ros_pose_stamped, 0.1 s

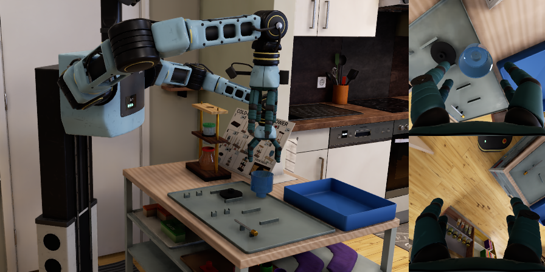R 524 -231 1282, 0 0 -100, 0 100 0, 112, tips 19 -66 131, 19 66 131, -19 66 131, -19 -66 131. L 467 520 985, 0 0 -100, 97 25 0, 92, tips 19 54 131, 19 -54 131, -19 -54 131, -19 54 131. Base. Camera 627 -1342 1509, -21 95 -23, 98 22 3
right_pose: {position: {x: 0.5243, y: -0.2307, z: 1.2818}, orientation: {x: 0.000, y: -1.000, z: 0.001, w: 0.001}}
right_gripper: {position: 0.1117}
right_thumb: {thumb_x: 0.0186, thumb_y: -0.0659, thumb_z: 0.1311}
right_index: {index_x: 0.0186, index_y: 0.0658, index_z: 0.1312}
right_middle: {middle_x: -0.0186, middle_y: 0.0658, middle_z: 0.1312}
right_ring: {ring_x: -0.0186, ring_y: -0.0658, ring_z: 0.1312}
left_pose: {position: {x: 0.4667, y: 0.5200, z: 0.9851}, orientation: {x: 0.611, y: 0.792, z: -0.002, w: 0.000}}
left_gripper: {position: 0.0921}
left_thumb: {thumb_x: 0.0188, thumb_y: 0.0543, thumb_z: 0.1311}
left_index: {index_x: 0.0186, index_y: -0.0540, index_z: 0.1313}
left_middle: {middle_x: -0.0186, middle_y: -0.0539, middle_z: 0.1312}
left_ring: {ring_x: -0.0186, ring_y: 0.0539, ring_z: 0.1311}
base: {forward: 0.0000, left: 0.0000, turn_left: 0.000}

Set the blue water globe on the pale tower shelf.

right_pose: {position: {x: 0.5243, y: -0.2309, z: 1.2818}, orientation: {x: 0.000, y: -1.000, z: 0.001, w: 0.001}}
right_thumb: {thumb_x: 0.0186, thumb_y: -0.0658, thumb_z: 0.1312}
right_index: {index_x: 0.0186, index_y: 0.0657, index_z: 0.1312}
right_middle: {middle_x: -0.0186, middle_y: 0.0657, middle_z: 0.1312}
right_ring: {ring_x: -0.0186, ring_y: -0.0657, ring_z: 0.1312}
left_pose: {position: {x: 0.4656, y: 0.5147, z: 0.9618}, orientation: {x: 0.610, y: 0.792, z: -0.001, w: 0.000}}
left_gripper: {position: 0.0925}
left_thumb: {thumb_x: 0.0188, thumb_y: 0.0540, thumb_z: 0.1311}
left_index: {index_x: 0.0186, index_y: -0.0539, index_z: 0.1312}
left_middle: {middle_x: -0.0186, middle_y: -0.0537, middle_z: 0.1311}
left_ring: {ring_x: -0.0186, ring_y: 0.0538, ring_z: 0.1311}
base: {forward: -0.0001, left: 0.0001, turn_left: 0.000}
